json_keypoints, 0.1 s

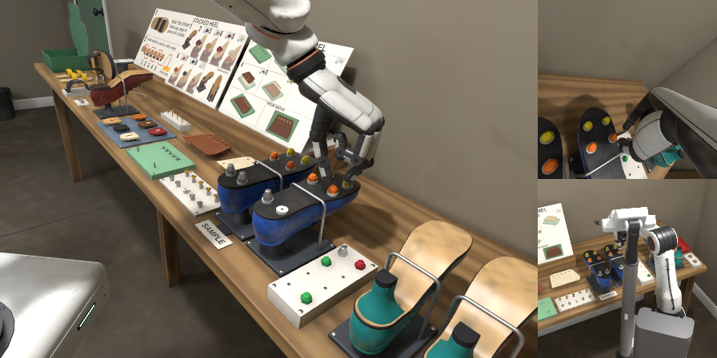R 559 360 164, -1 -1 -100, 100 -10 -1, 7, tips 21 46 177, 22 87 178, 9 61 102, -14 57 92, -31 57 81. Base. Camera 458 -233 458, -4 88 -48, 100 8 6
{"arm": {"points": [560.1, 361.0, 284.0, 545.8, 361.1, 164.1, 572.9, 358.5, 163.9], "thumb": [20.6, 45.6, 176.7], "index": [22.2, 86.9, 178.3], "middle": [9.0, 61.4, 101.7], "ring": [-14.0, 56.7, 91.8], "little": [-30.7, 56.6, 81.4]}, "base": [0.0, 0.0, 0.000]}

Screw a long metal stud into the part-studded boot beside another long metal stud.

{"arm": {"points": [567.0, 342.7, 291.1, 553.0, 340.3, 171.2, 579.5, 344.3, 171.0], "thumb": [20.7, 46.0, 177.1], "index": [22.6, 86.6, 178.2], "middle": [9.0, 61.4, 104.7], "ring": [-14.0, 56.7, 92.8], "little": [-30.3, 56.9, 82.8]}, "base": [0.0, 0.1, 0.000]}
